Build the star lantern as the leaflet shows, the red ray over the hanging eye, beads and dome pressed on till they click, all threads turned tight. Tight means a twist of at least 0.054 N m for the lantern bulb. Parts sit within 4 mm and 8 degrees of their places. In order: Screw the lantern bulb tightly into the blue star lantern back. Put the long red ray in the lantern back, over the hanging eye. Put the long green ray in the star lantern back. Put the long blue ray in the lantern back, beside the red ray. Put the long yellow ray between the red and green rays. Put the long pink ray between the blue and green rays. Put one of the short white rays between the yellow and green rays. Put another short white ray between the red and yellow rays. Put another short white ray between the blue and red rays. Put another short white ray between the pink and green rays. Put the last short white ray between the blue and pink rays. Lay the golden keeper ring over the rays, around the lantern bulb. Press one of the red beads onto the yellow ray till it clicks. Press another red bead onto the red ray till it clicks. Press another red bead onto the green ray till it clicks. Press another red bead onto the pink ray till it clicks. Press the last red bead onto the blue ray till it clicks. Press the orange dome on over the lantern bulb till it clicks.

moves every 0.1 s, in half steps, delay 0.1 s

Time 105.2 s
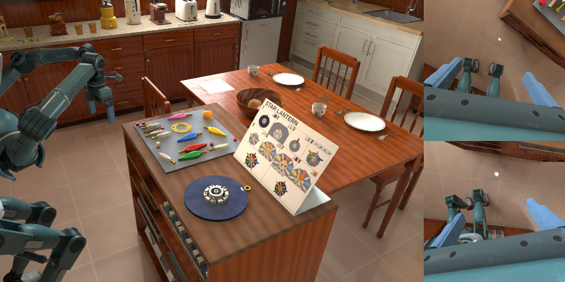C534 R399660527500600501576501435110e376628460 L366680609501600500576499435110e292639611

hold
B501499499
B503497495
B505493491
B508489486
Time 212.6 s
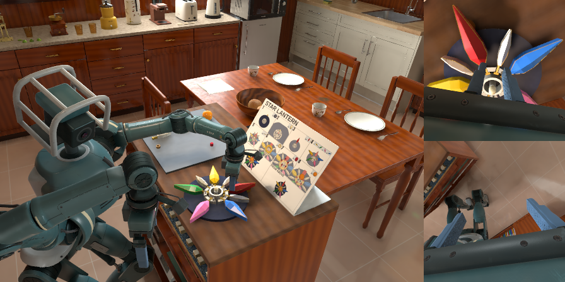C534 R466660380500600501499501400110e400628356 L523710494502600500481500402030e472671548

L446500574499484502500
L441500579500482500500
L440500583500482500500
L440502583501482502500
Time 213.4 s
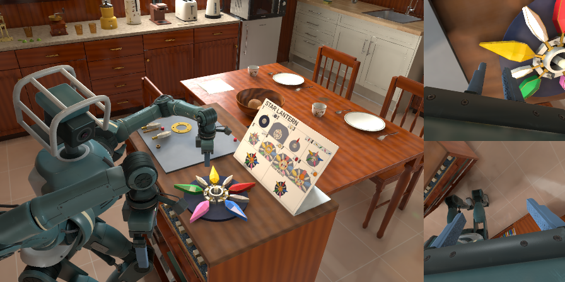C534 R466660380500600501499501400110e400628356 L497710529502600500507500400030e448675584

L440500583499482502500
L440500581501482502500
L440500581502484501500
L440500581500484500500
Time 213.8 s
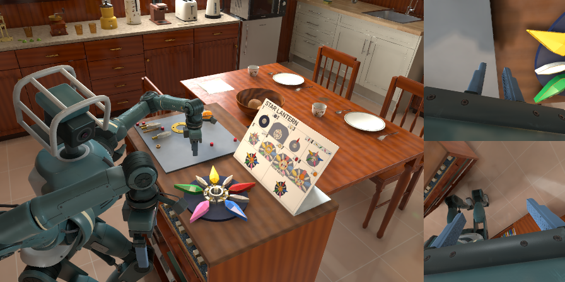C534 R466660380500600501499501400110e400628356 L483709548502600500521500402030e430677596

L440500583499482502500
L440500581499482502500
L440500581500482500500
L440500581502484501500
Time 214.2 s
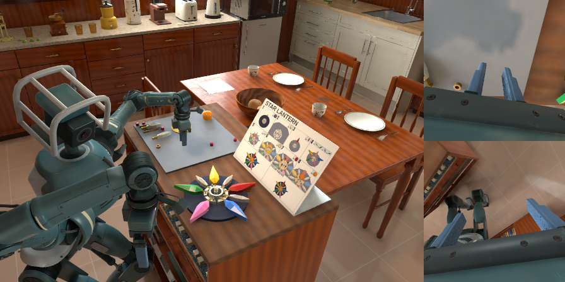C534 R466660380500600501499501400110e400628356 L470710566502600500534499406030e408680602

L440500581501484502500
L440502581499482502500
L441504579500482500500e417514494
L444508576500484500500
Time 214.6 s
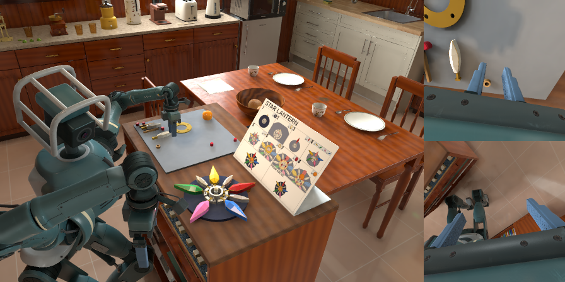C534 R466660380500600501499501400110e400628356 L456710584502600500546499411030e388683602

L453514566500486500500e433500488
L463522552502488501500e441488488
Re499498498 L473522536e458482488
L484516520500496500500e475486491
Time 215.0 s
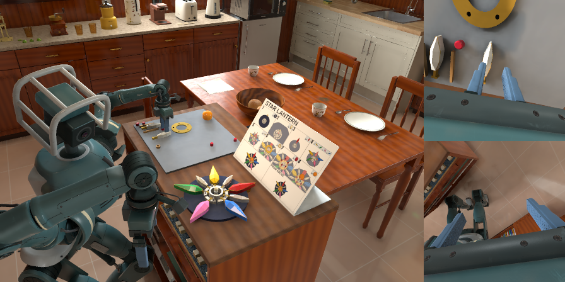C534 R466660380500600501499501400110e400628356 L448714596501600501553500415030e375681600

L493508509
hold
hold
hold
L500514500
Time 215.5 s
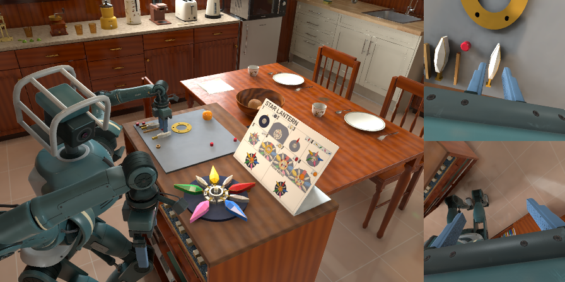C534 R466660380500600501499501400110e400628356 L447715597502600500554499416030e374681599

L500528500499500502500
L500532500
L500532500502500501500
L500524500
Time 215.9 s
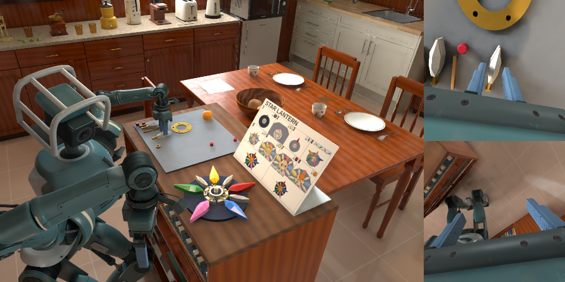C534 R466660380500600501499501400110e400628356 L447721597501600500554500416030e373680599

L500512500
L500504500
hold
hold
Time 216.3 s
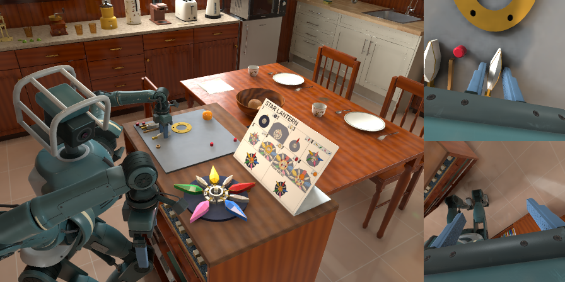C534 R466660380500600501499501400110e400628356 L447724597501600501554500416030e372680599

L500500500500500500470
hold
hold
hold
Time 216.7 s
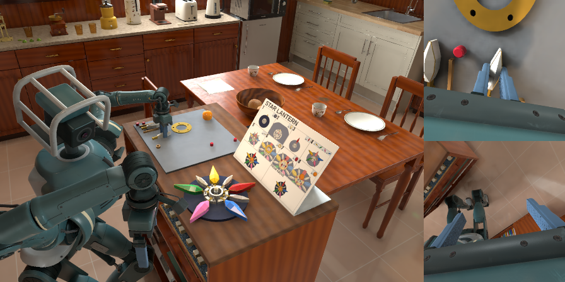C534 R466660380500600501499501400110e400628356 L447723597501600501554500416017e372680599

hold
hold
L500490500
L500476500
L501456498498498499500
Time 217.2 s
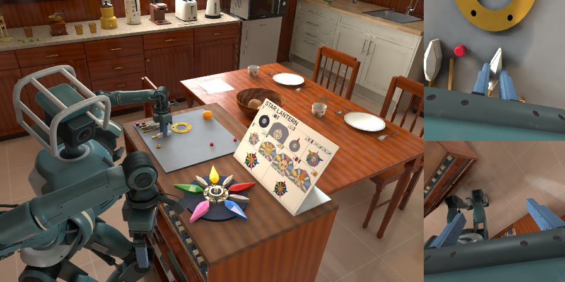C534 R466660380500600501499501400110e400628356 L447721597501600501554500416017e373680599

L502442492498494499500e512490503
L508444479500486500500e515476504
L514458464502474501500e524470504
L521476446500458500500e530468504
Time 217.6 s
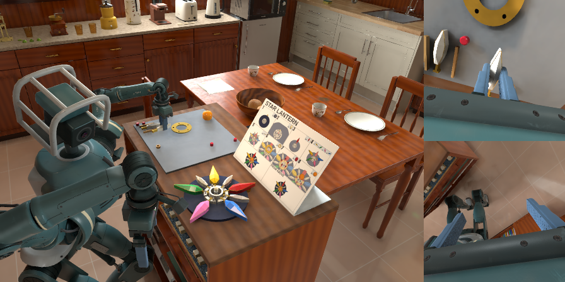C534 R466660380500600501499501400110e400628356 L449709593501600501564500423017e376676600

L526492426500446500500e540476507
L531498417500438500500e557496512
L533500411498432499500e573518514
L533500410498430499500
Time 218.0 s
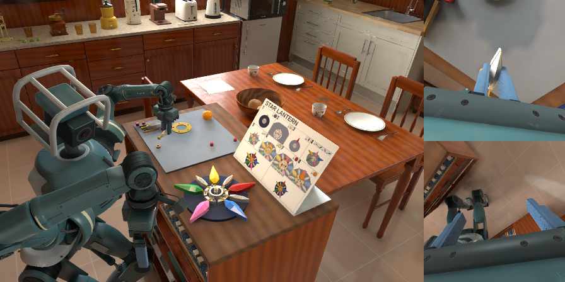C534 R466660380500600501499501400110e400628356 L455708575500600501591500460017e388675602

L533500410500430500500
L533502410500430500500
L533502410500432500500
L533500410500432500500e616532478
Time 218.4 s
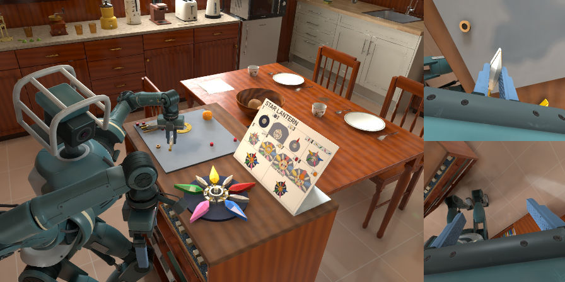C534 R466660380500600501499501400110e400628356 L462708554500600500599500511017e413684602

L533500410498430499500e607510467
L534500408498430499500e594492466
Re498500499 L534500408500430500500e586474459
L533500410501430498500e579464455
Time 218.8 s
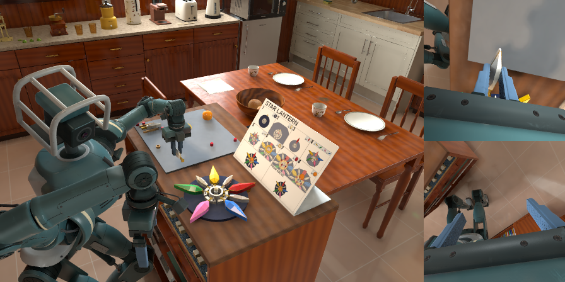C534 R466660380500600501499501400110e400628356 L470708534499600500580501560017e435683594

L533500410499430498500e569456455
L533500410498432499500e566456448
L535500410498432499500e566466439
L535500410500430500500
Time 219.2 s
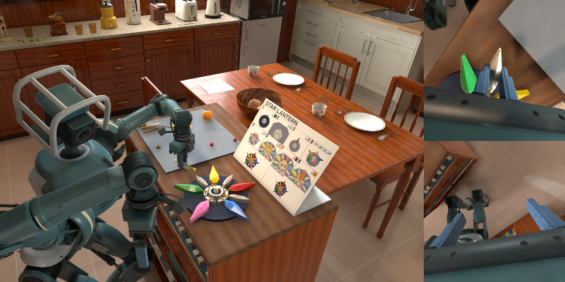C534 R466660380500600501499501400110e400628356 L477708514499600499539501592017e451674581

L533500410501430498500
L533500410499432498500
L532500413498434499500
L526506426500442500500
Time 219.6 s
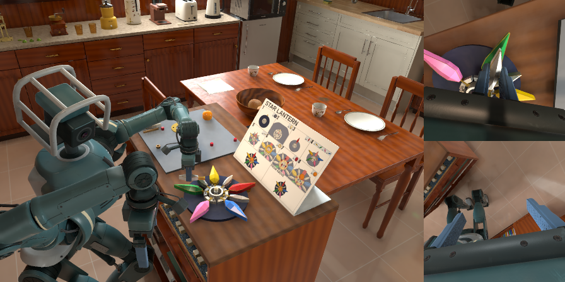C534 R466660380500600501499501400110e400628356 L485708494499600499488501599017e464670565

L521510439499454498500
L515510461499470498500
L508508479500484500500
L505504491500492500500
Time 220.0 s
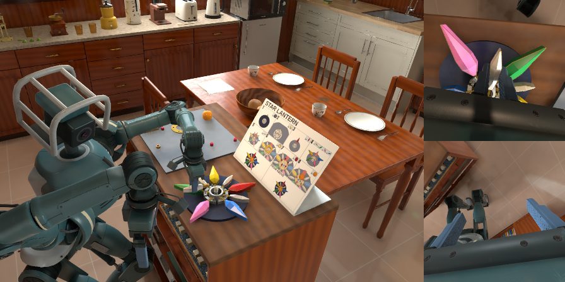C534 R466660380500600501499501400110e400628356 L488710484500600499463501593017e469669556

hold
L500500500
hold
L500502500
L498512499
L498524499
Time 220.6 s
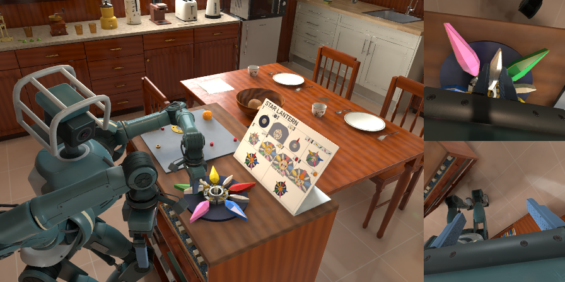C534 R466660380500600501499501400110e400628356 L488711484500600499462501593017e469670556

L500534500
L500538500
L500530500
L500522500
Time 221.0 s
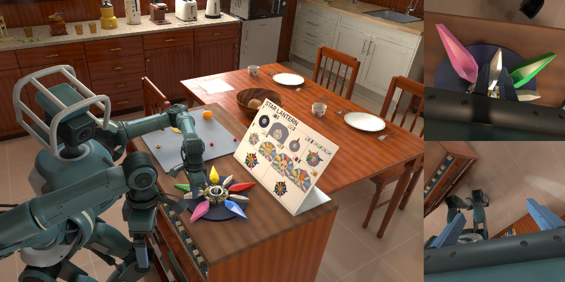C534 R466660380500600501499501400110e399628356 L488718484500600499462501593017e469673556

L500518500
L500516500
L500514500
L500510500
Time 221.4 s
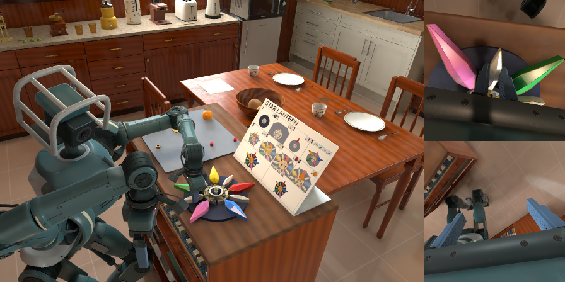C534 R466660380500600501499501400110e399628356 L488722483500600499462501593017e469675556

hold
hold
L499502502500500500513
hold
L500502500
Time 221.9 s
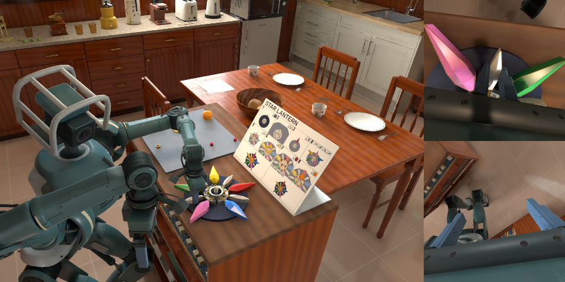C534 R466660380500600501499501400110e399628356 L488723484500600499462501593025e469675557

hold
hold
hold
L500488500500500500495
L500474500
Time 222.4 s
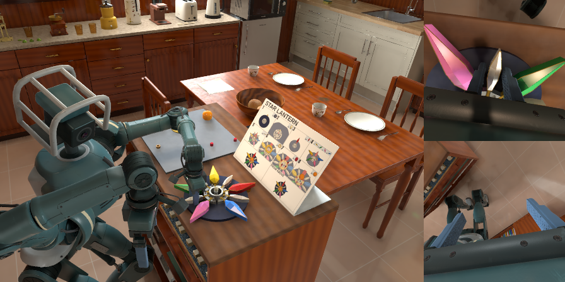C534 R466660380500600501499501400110e400628356 L488723484500600499462501593030e469675557

L499456504
L497444510
L491450525
L482466543
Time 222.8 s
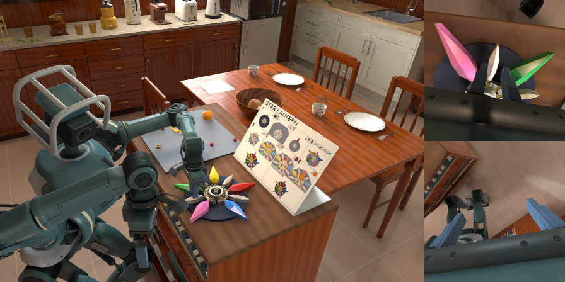C534 R466660380500600501499501400110e400628356 L488713485500600499462501593025e468670558

L471484567
L465494584
L460500593e439502585
L459500597e432508583
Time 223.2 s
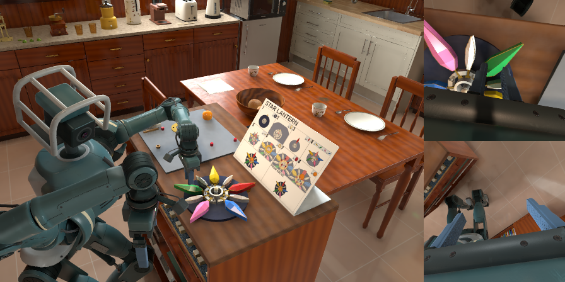C534 R466660380500600501499501400110e400628356 L481710501501600499462502593025e457670575

L457500596e424514581
L456502598
L458500598
L458500598
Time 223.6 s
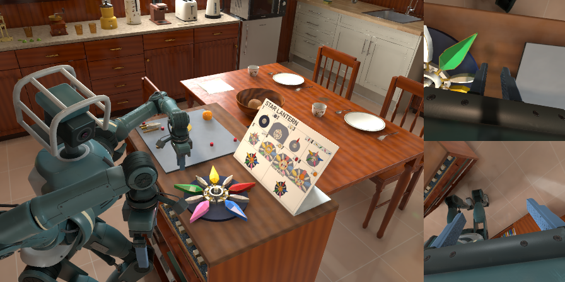C534 R466660380500600501499501400110e400628356 L472710523501600499462502593025e438674592

L458500598
L458500598
L459500597
L457500596
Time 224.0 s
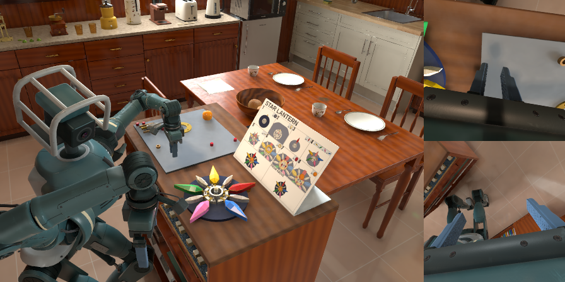C534 R466660380500600501499501400110e400628356 L462710545501600499462502593025e413679602

L456500598
L458500598
L459500597e404520496
L459500597
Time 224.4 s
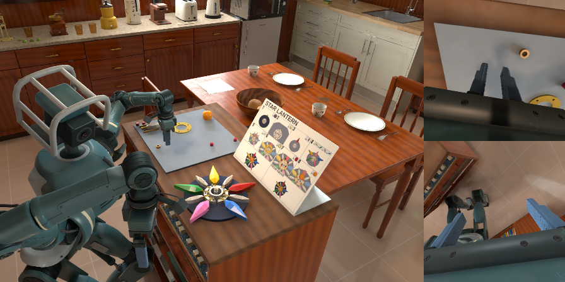C534 R466660380500600501499501400110e400628356 L453710566501600499462501593025e390683603

L459500597e417502485
Re498496499 L458500598499500502500e418482480
L458500598e421468476
L459500597e437458474
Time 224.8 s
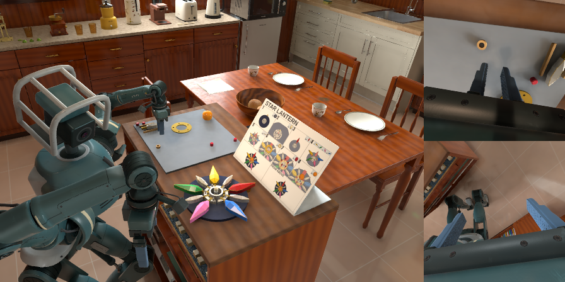C534 R466660380500600501499501400110e399628356 L443710588500600498462502593025e371680598

L459502595e445450473
L460506593e456448473
L468514580502498499500e470458479
L474524565e481478486
